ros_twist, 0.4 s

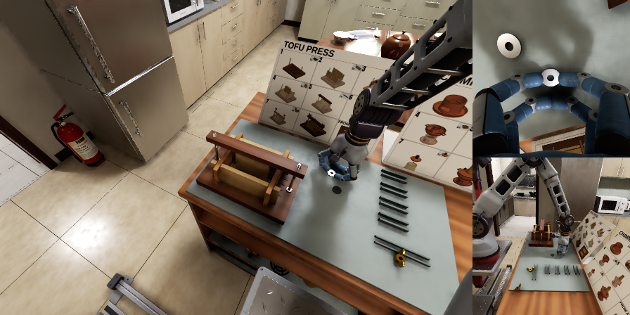R 769 115 8, 0 0 -100, 38 92 0, 18, tips 19 -17 131, 18 17 130, -18 6 130, -18 -6 130. Base. Camera 294 226 534, 55 29 -78, 47 -88 0

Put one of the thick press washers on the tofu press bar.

twist: {linear: {x: -0.003, y: 0.004, z: 0.061}, angular: {x: 0.00, y: 0.00, z: 0.00}}
gripper: {position: 0.003}
thumb: {thumb_x: 0.000, thumb_y: 0.008, thumb_z: -0.003}
index: {index_x: 0.000, index_y: -0.010, index_z: -0.004}
middle: {middle_x: 0.000, middle_y: -0.010, middle_z: -0.005}
ring: {ring_x: 0.000, ring_y: 0.007, ring_z: -0.004}
cmd_vel: {linear: {x: 0.000, y: 0.000}, angular: {z: 0.000}}
